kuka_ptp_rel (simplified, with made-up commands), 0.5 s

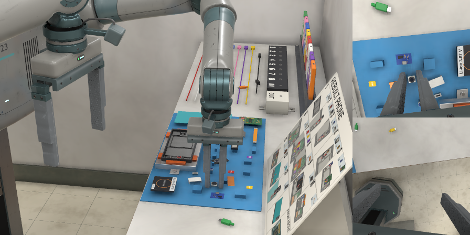R joints 120 54 -93 106 -66 106 -125, 523 -324 313, 0 0 -100, 0 -100 0, 128. L joints 103 21 -119 96 101 -65 -2, 617 87 15, 0 0 -100, -95 -33 0, 22. Torso joints 620. Base. Camera 1047 -1011 768, -39 81 -44, 90 43 -1

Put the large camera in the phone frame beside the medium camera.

L: PTP_REL {A1 0.41, A2 0.48, A3 -0.02, A4 1.05, A5 -0.05, A6 -0.18, A7 0.48}
L: GRIP(8.5)
